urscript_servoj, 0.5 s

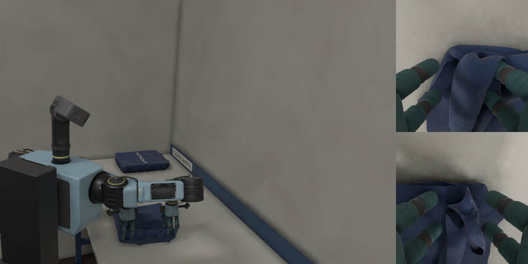R joints 96 58 -117 104 -93 68 1, 454 -276 840, 0 0 -100, -71 -70 0, 44, tips 18 -31 131, 19 30 131, -19 30 131, -19 -30 131. L joints 72 -5 -95 90 -108 87 141, 319 -121 839, 0 0 -100, 71 70 0, 45, tips 19 31 131, 19 -30 131, -19 -30 131, -19 30 131. Torso joints 687. Base. Camera -883 -911 1750, 89 36 -27, 39 -92 9
servoj([1.6735, 1.0153, -2.0503, 1.8220, -1.6224, 1.1800, 0.0254]) # right
rq_move(153) # right
set_thumb([0.018, -0.031, 0.131]) # right
set_index([0.019, 0.030, 0.131]) # right
set_middle([-0.019, 0.030, 0.131]) # right
set_ring([-0.019, -0.030, 0.131]) # right
servoj([1.2516, -0.0875, -1.6658, 1.5753, -1.8892, 1.5104, 2.4690]) # left
rq_move(153) # left
set_thumb([0.019, 0.031, 0.131]) # left
set_index([0.019, -0.030, 0.131]) # left
set_middle([-0.019, -0.030, 0.131]) # left
set_ring([-0.019, 0.030, 0.131]) # left
set_torso([0.687])
set_base([0.000, 0.000, 0.0000])

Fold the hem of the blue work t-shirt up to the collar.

servoj([1.6755, 0.9516, -2.0487, 1.7698, -1.5908, 1.2491, 0.0283]) # right
rq_move(166) # right
set_thumb([0.019, -0.030, 0.131]) # right
set_index([0.019, 0.030, 0.132]) # right
set_middle([-0.019, 0.030, 0.130]) # right
set_ring([-0.019, -0.029, 0.131]) # right
servoj([1.2363, -0.0422, -1.6391, 1.5954, -1.8682, 1.4759, 2.4345]) # left
rq_move(199) # left
set_thumb([0.019, 0.022, 0.129]) # left
set_index([0.019, -0.016, 0.128]) # left
set_middle([-0.019, -0.016, 0.128]) # left
set_ring([-0.019, 0.017, 0.128]) # left
set_base([0.000, 0.000, 0.0001])
